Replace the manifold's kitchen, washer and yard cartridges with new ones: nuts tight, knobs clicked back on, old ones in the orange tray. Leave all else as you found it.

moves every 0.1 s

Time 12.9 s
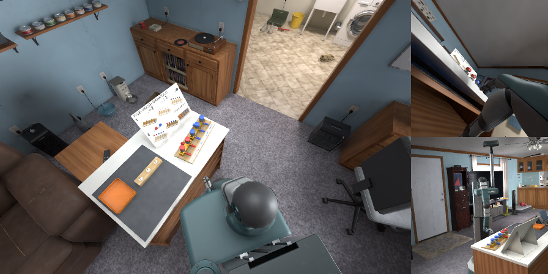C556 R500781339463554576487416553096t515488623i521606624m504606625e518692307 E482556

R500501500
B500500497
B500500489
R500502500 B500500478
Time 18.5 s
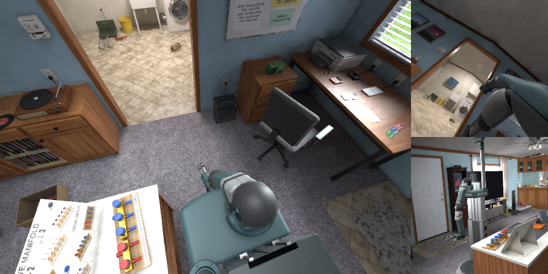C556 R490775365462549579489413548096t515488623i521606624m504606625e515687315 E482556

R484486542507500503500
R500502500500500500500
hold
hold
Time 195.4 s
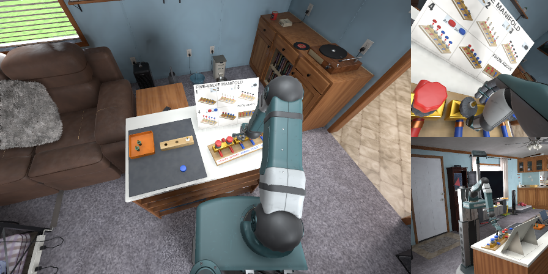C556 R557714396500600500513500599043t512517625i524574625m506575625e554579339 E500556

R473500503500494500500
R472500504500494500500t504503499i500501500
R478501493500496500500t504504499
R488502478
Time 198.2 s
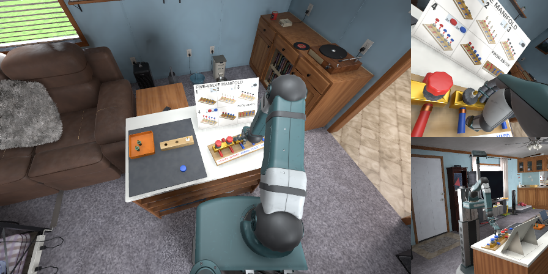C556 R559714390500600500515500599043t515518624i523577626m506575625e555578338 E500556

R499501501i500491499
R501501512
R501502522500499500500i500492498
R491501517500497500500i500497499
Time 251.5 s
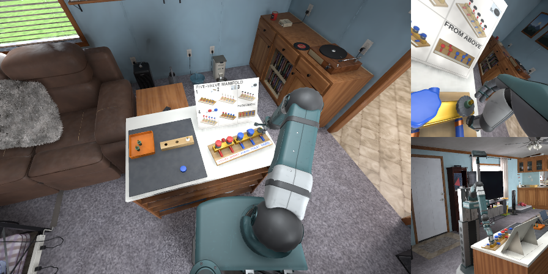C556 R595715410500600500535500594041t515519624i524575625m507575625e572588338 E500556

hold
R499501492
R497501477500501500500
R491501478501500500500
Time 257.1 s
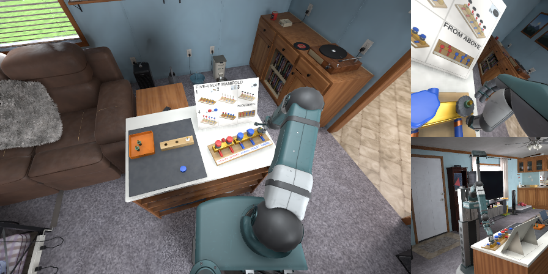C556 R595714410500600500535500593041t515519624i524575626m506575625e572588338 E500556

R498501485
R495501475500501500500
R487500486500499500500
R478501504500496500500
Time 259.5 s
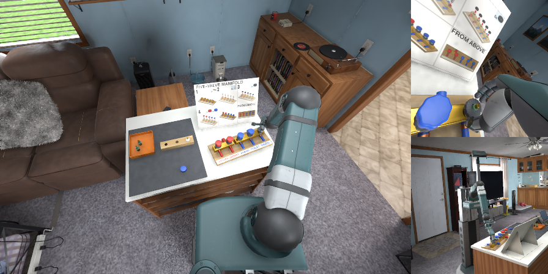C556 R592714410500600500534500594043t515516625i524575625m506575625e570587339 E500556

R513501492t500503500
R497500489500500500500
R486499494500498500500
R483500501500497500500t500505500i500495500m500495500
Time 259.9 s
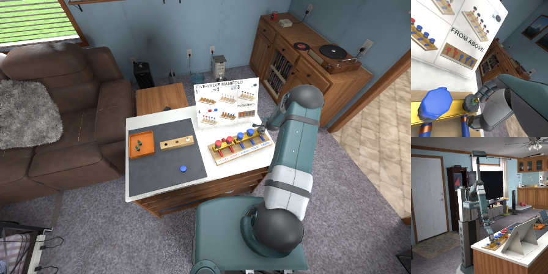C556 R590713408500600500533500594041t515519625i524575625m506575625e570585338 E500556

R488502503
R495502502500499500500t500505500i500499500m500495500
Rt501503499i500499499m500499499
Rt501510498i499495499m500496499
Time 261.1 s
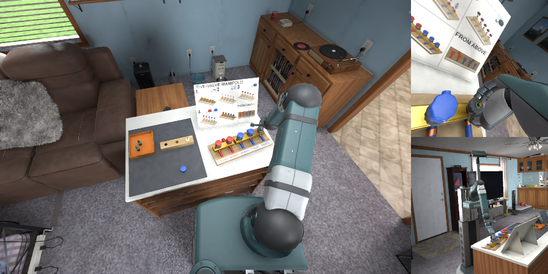C556 R588713408500600500532500595030t515525624i524570625m507571625e568585338 E500556

Rt501511497i499494499m499494498
Rt501510498i499495499
R500500500t501508498i499496499m500496499
R500494500t501506499i499497499m500497499
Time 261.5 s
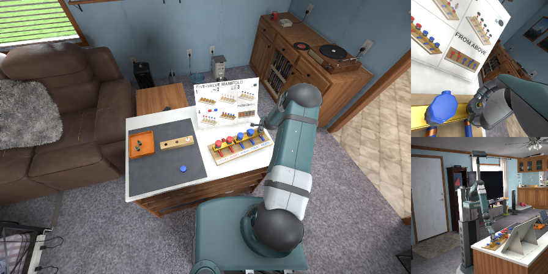C556 R588712408500600500532500595031t515524624i524570625m506571625e568584338 E500556

R500486500t501505499
R500479499t500505499i499498499
R496478497499499500500t500504499i500498500m500498499
R482483491499497500500m500498500
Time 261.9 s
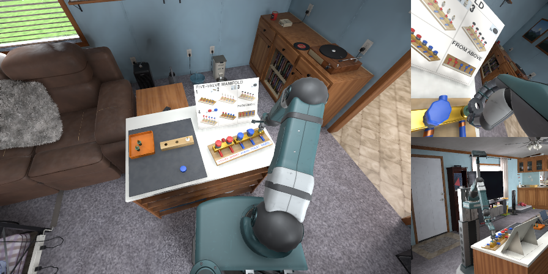C556 R587703407500600500531500595032t515523624i524571625m506571625e567578335 E500556

R467492482500495500500
R457497477500493500500i500498500
R453500475500492500500
R452501474500492500500
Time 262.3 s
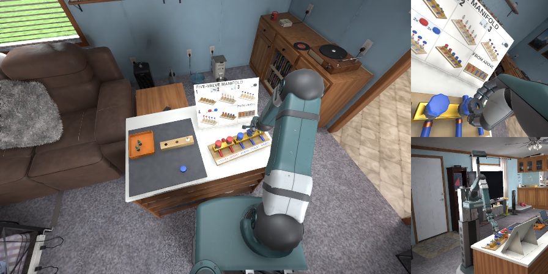C556 R569702397500600501521499598032t515524624i524571626m506571625e560570333 E500556

R452501474499492501500t500506499i499497499m500497499
R451500474499491501500
R450500474500490500500t500505499
R450500474500489500500
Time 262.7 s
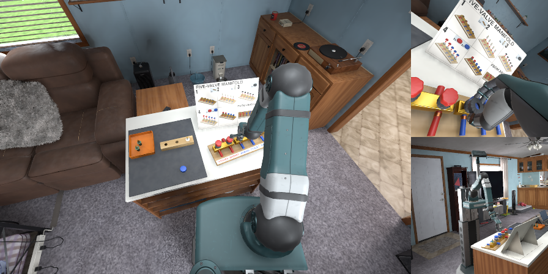C556 R549701386500600501507499600032t515524624i524570625m506571625e550566332 E500556

R451501474499489500500
R450501474499489501500
R450500474500488501500
R450500474500488500500
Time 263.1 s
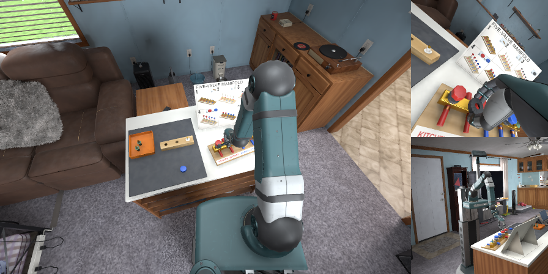C556 R529701375500600500490500599032t515523624i524570625m506571625e538563330 E500556

R450500474500487500500
R449501474500487501500
R449501474499486501500
R450501473499486500500
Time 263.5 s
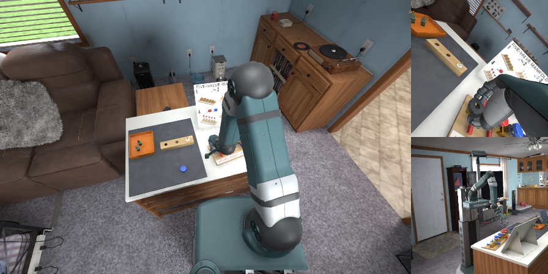C556 R508701364501600500470500596032t515523624i524570625m506571625e525562327 E500556

R450503473500486500500
R453513475500487501500
R457525477500488501500
R466537482500490500500
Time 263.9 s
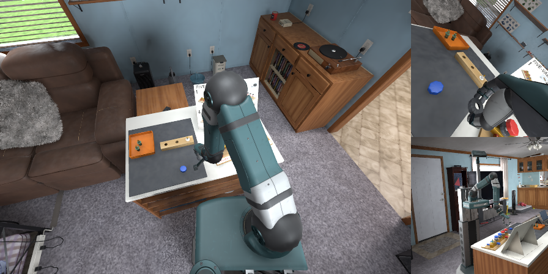C556 R491707354500600500453500588032t515523624i524570625m506571625e512566325 E500556

R476545487500493500500
R485543492
R492535496500499501500
R497524498
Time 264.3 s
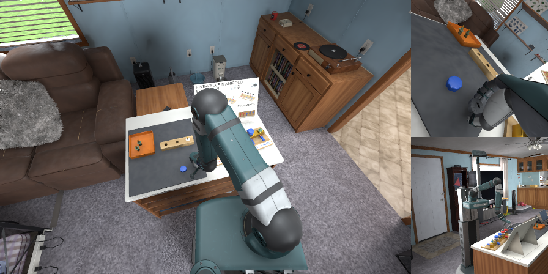C556 R485723351500600500449500586032t515523624i524570625m506571625e503582330 E500556

R499515499t500504500i500499500
R500507500500500500500t500501500m500499500
R500503500t500499500i500501500m500501500
Rt500497500i500503500m500504500
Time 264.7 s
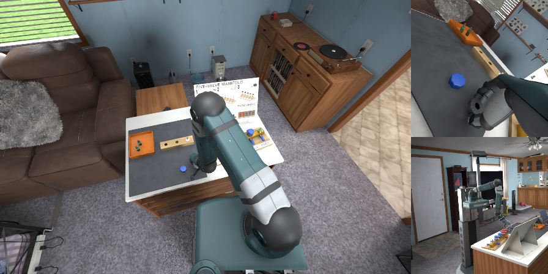C556 R485726351500600500449500586034t515522624i524571625m506571625e502586331 E500556

Rt500496500i500504500
Rt500497500
Ri500501500
Rt500498500
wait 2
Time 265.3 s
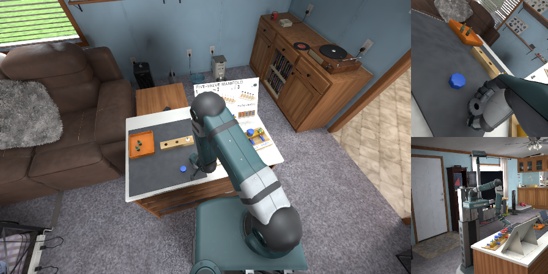C556 R485726351500600500449500586040t514519624i524574625m506574625e502586331 E500556

R500490500
R501478500t501500500i500499500m500499500
R505465502500501500500m500499500
R511458506500503500500i499500500m501500500
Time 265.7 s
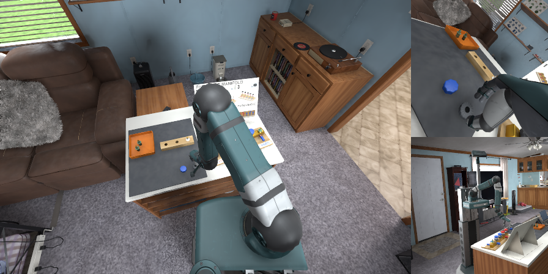C556 R487714352500600500450500586040t515519624i524574625m506574625e504577328 E500556

R519457511500506500500t500505500i500498500m500498500
R528463515500509500500t500502500i500499500m500499500
R537475520500511500500t500503500i500498500m500498500
R543488524500513499500t500499500i500499500m500499500
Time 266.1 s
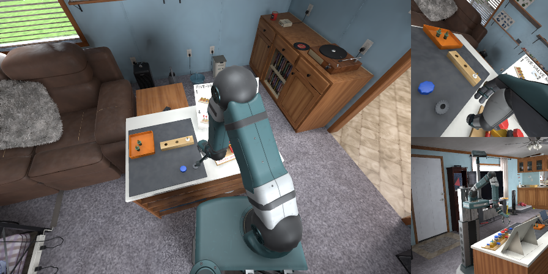C556 R499700359499600500462499593035t515522624i524572625m506572625e516562324 E500556

R547496527499514499500
R548499527500514499500
R549499527500514500500i500501500m500501500
R549500526500513500500
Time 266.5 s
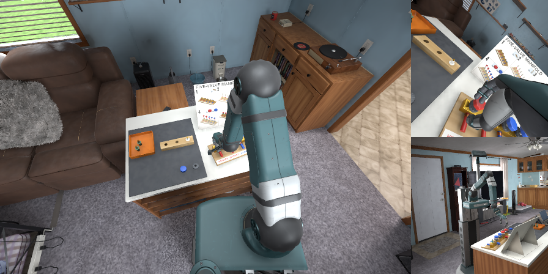C556 R518699370499600500482500598036t515521624i524572625m506572625e529561327 E500556

R550500526501512499500t500501500
R550500527501512499500
R549500526500512500500
R550500526500512500500
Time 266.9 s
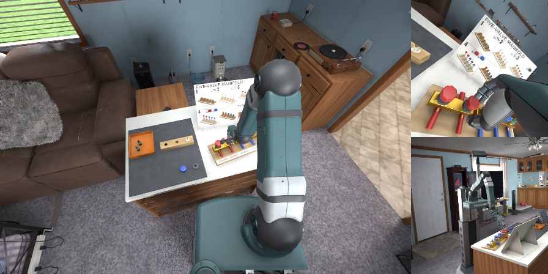C556 R538699381499600500500500600036t515521624i524573625m506573625e541562329 E500556

R550500525500511499500
R549500525500510499500
R549500525500510499500
R549500526501509500500
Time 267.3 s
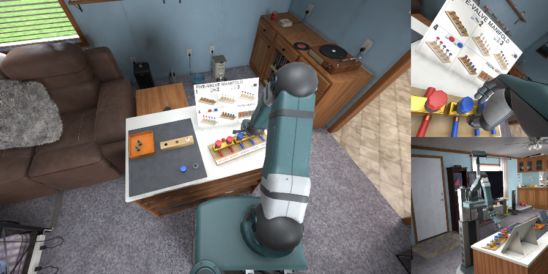C556 R558699392500600500515501599036t515522624i524573625m506573625e552564331 E500556

R549500526501509500500
R548500525500508500500
R548500524500508500500
R546499524501507499500
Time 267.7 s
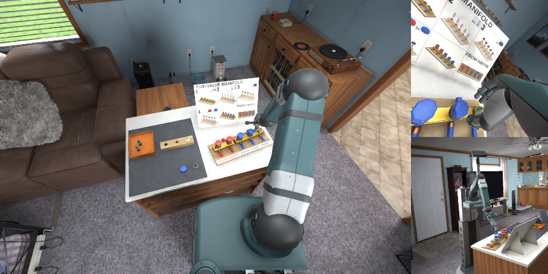C556 R578698403499600500527501596036t515522624i524573625m506573625e561569332 E500556

R539500520501506499500
R529500514500504500500
R517501507500502500500
R506502502
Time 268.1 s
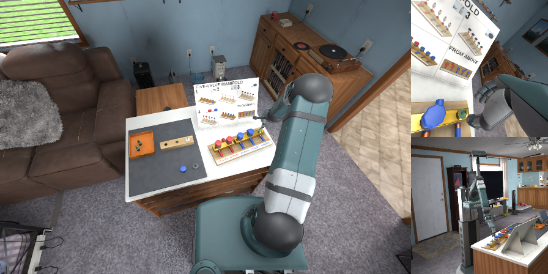C556 R588698408500600500532500595036t515522624i524573625m506573625e567573333 E500556

R501503500
hold
hold
hold
R500502500
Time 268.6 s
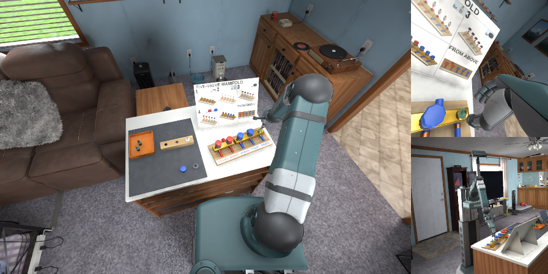C556 R588698408500600500532500595036t515522624i524573625m506573625e567574333 E500556

hold
hold
hold
R500512499
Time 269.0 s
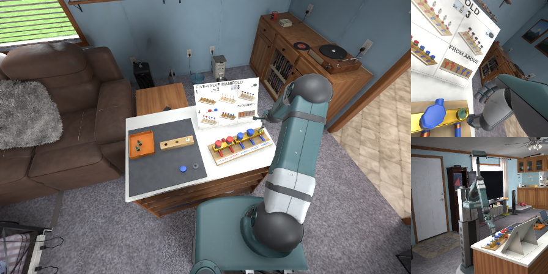C556 R588699408500600500532500595036t515522624i524573625m506573625e567574333 E500556

R500522500
R500524501t500504500i500498500m500498500
R500518500i500496500m500496500
R499512499t500504500i500496500m500495500
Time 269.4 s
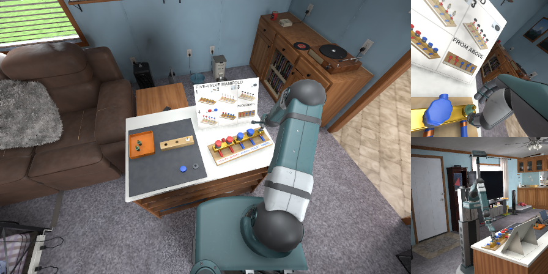C556 R588708408500600500532500595030t515525624i524570625m506570625e568580336 E500556

R500508500t500504500i500496500m500495500
R500507500i500496500m500495500
R500507500t500503500i500496500m500496500
R500508500t499500500i500499500m500499500
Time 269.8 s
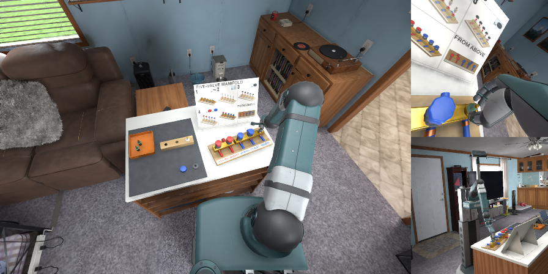C556 R588710408500600500532500595022t516528624i524565625m506565625e568582337 E500556

R500509500t500505499i500498499m500498499
R500507500t500504500i500496500m500495500
R500504500m500496500
Rt500502501m500496501
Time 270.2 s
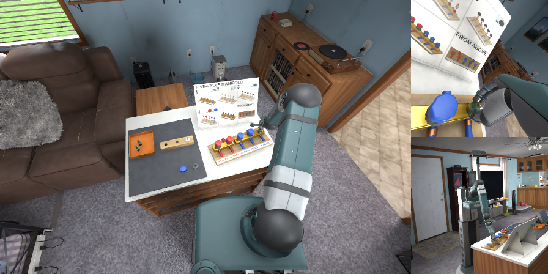C556 R588712408500600500532500595015t515532624i524562625m506561625e568584338 E500556

Rt500503500i500496500m500495500
Rt500504500i500495500m500495500
Rt500505500m500500499
R500501499500500500500t500504500i500495500m500501499
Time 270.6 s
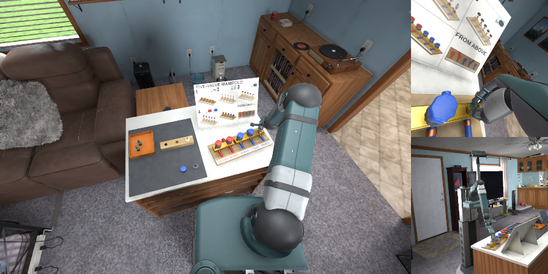C556 R588712408500600500532500595008t516536625i524558625m506559625e568584338 E500556

R500500499t500505500i500495500
R500492500t500502499i500499499m500497499
R500484500t500506497i499497498m500494498
R500478500t501507497
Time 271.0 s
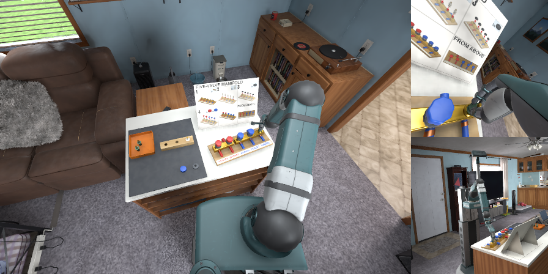C556 R588707408500600500532500595005t515537624i524556625m506558625e568581337 E500556

R499475499t501508498i499497499
R493469497500499500500i499497499m500496499
R484466494500497500500
R469476488500495500500i499496499
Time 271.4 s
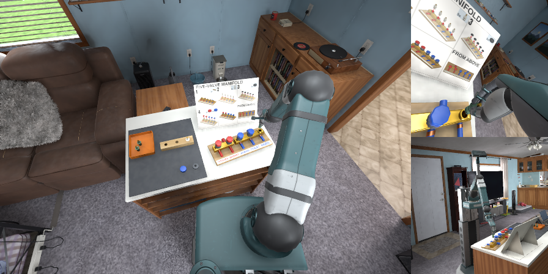C556 R583694406500600501529499596005t516537624i524557625m507558625e565570332 E500556

R456491483499493500500t500509497m499495498
R450500481499491500500t500510496i499495498m499494497
R449502482500491500500
R448501481500491501500i499495498m500494498
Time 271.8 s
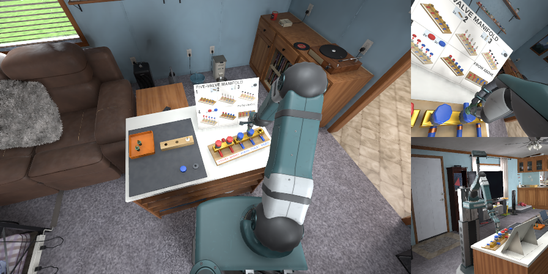C556 R563693398500600501517499599004t516538624i524556625m506558625e556564329 E500556

R447501481499490501500
R447501481499489500500
R447502481500489500500
R447501481500489501500
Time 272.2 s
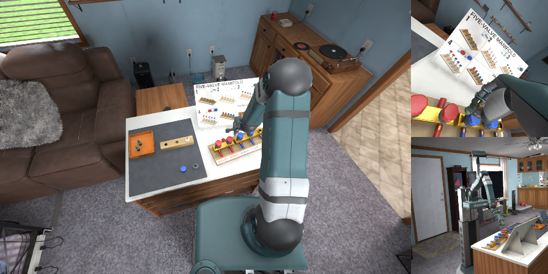C556 R541693390500600500501500600004t516538624i524556625m506558625e545560328 E500556

R446501481500489501500
R446502483500488500500
R445502485500487500500
R445501487499488500500
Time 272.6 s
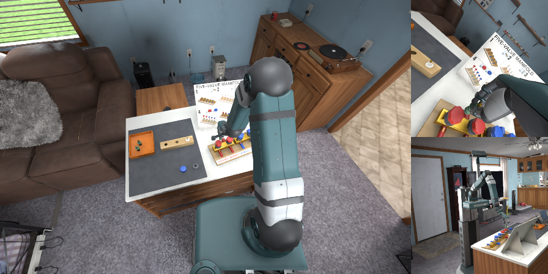C556 R519693383501600500483500598004t516538624i524556625m506558625e534559326 E500556

R444501489499488501500
R443502492500488501500
R443502495500488501500
R443502498500488500500
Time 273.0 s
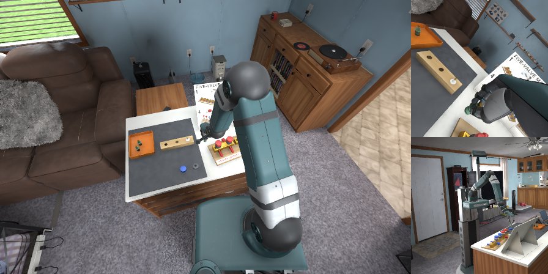C556 R496693380500600500466500594004t516538624i524556625m506558625e522560324 E500556

R443502500500488500500
R443502503500489501500
R444502505500490501500
R445502505500491501500
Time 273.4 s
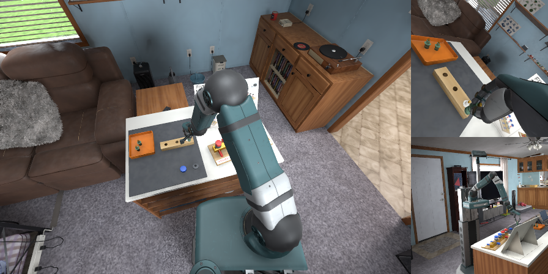C556 R473694382501600500451500587004t516538624i524556625m506558625e511564323 E500556

R444502506500491501500
R445502507500492501500
R445502507500492501500
R445502507500493501500
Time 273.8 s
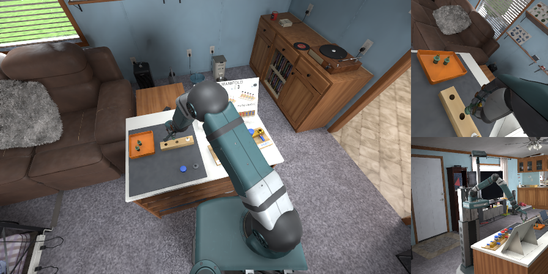C556 R450695385500600500441500581004t516538624i524556625m506558625e501570322 E500556

R445502507500493501500
R445502507500493501500
R445502507501493500500
R446502507501494501500
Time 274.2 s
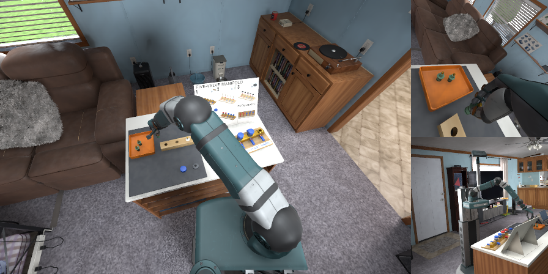C556 R427695388501600500433501575004t516538624i524556625m506558625e492581322 E500556

R447504507500495501500
R451511506500495501500
R458520505501496501500
R476526503501498501500
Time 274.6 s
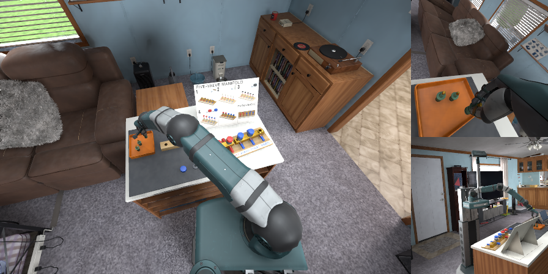C556 R408701390500600500429501570004t516538624i524556625m506558625e484598321 E500556

R491527501
R500517500
R501507500
hold
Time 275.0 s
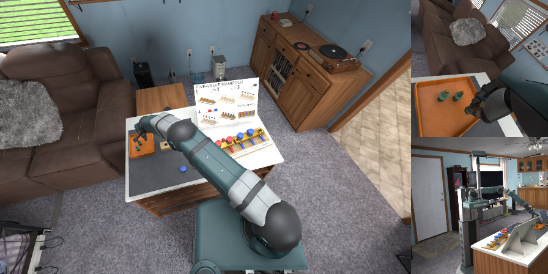C556 R407706391500600500429500570004t516538624i524556625m506558625e483606322 E500556

hold
R495508507
R491515512
R490519513
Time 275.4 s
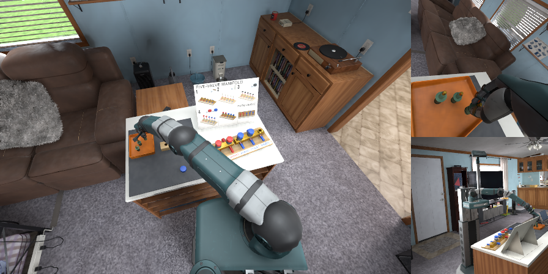C556 R404710394500600500429500570004t516538624i524556625m506558625e482613322 E500556

R490518512
R492516510
R496512506e507550493
R499508502e505533495
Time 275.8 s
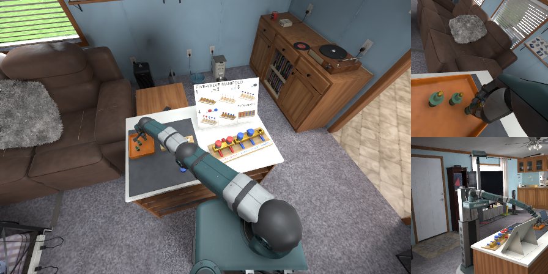C556 R402716397500600500429500570004t516538624i524556625m506558625e485636320 E500556

Rm500493497e502516497
hold
hold
hold
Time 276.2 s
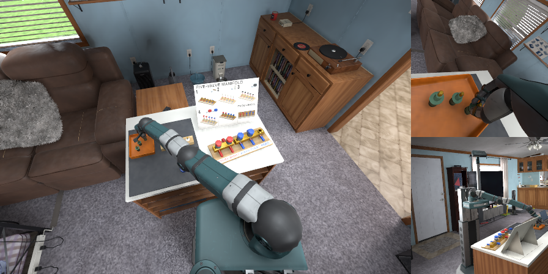C556 R402716397500600500429500570004t516538624i524556625m507558625e486640319 E500556

R502502498e493466507
R507502494e490442509
R509500492
R507502494
